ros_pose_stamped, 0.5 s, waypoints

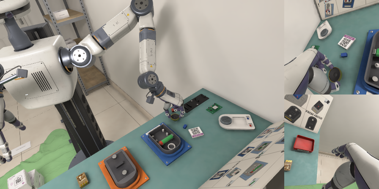R 450 36 267, 0 0 -100, 100 0 0, 96, tips 15 -12 123, 21 106 124, 4 106 125, -13 107 122, -28 104 102. L 261 575 27, 0 0 -100, -31 -95 0, 22, tips 15 -19 124, 16 -69 125, 7 -44 71, -9 -40 63, -21 -39 57. Base. Camera 864 425 631, -81 2 -59, 15 97 -17
right_pose: {position: {x: 0.4498, y: 0.0357, z: 0.2674}, orientation: {x: -0.707, y: -0.707, z: 0.000, w: 0.000}}
right_gripper: {position: 0.0960}
right_thumb: {thumb_x: 0.0149, thumb_y: -0.0120, thumb_z: 0.1231}
right_index: {index_x: 0.0211, index_y: 0.1056, index_z: 0.1242}
right_middle: {middle_x: 0.0039, middle_y: 0.1063, middle_z: 0.1253}
right_ring: {ring_x: -0.0125, ring_y: 0.1067, ring_z: 0.1216}
right_little: {little_x: -0.0281, little_y: 0.1044, little_z: 0.1022}
left_pose: {position: {x: 0.2610, y: 0.5755, z: 0.0266}, orientation: {x: 0.988, y: -0.158, z: 0.000, w: 0.001}}
left_gripper: {position: 0.0222}
left_thumb: {thumb_x: 0.0152, thumb_y: -0.0192, thumb_z: 0.1243}
left_index: {index_x: 0.0157, index_y: -0.0689, index_z: 0.1255}
left_middle: {middle_x: 0.0067, middle_y: -0.0439, middle_z: 0.0708}
left_ring: {ring_x: -0.0095, ring_y: -0.0399, ring_z: 0.0632}
left_little: {little_x: -0.0205, little_y: -0.0388, little_z: 0.0572}
base: {forward: 0.0000, left: 0.0000, turn_left: 0.000}

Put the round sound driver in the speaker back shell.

right_pose: {position: {x: 0.4497, y: 0.0356, z: 0.2674}, orientation: {x: -0.707, y: -0.707, z: 0.000, w: 0.000}}
left_pose: {position: {x: 0.2856, y: 0.5657, z: 0.0785}, orientation: {x: 0.995, y: -0.101, z: -0.001, w: -0.003}}
left_gripper: {position: 0.0072}
left_thumb: {thumb_x: 0.0162, thumb_y: -0.0340, thumb_z: 0.1213}
left_index: {index_x: 0.0166, index_y: -0.0549, index_z: 0.1215}
left_middle: {middle_x: 0.0068, middle_y: -0.0440, middle_z: 0.0659}
left_ring: {ring_x: -0.0094, ring_y: -0.0398, ring_z: 0.0584}
left_little: {little_x: -0.0204, little_y: -0.0388, little_z: 0.0536}
base: {forward: -0.0001, left: -0.0002, turn_left: 0.000}
